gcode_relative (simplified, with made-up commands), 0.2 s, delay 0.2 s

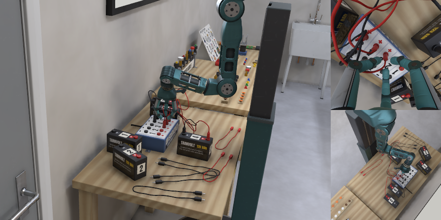R 326 -2 137, 1 0 -100, -23 97 -1, 27, tips 0 -22 153, 18 11 152, -19 11 152. Base. Camera -131 1632 888, 25 -89 -39, -95 -30 6

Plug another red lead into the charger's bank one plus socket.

G91 G1 X-10.0 Y2.3 Z30.7 A0.5 B0.9 C4.5 S26.7
M100 (thumb) 0.0 1.2 0.0
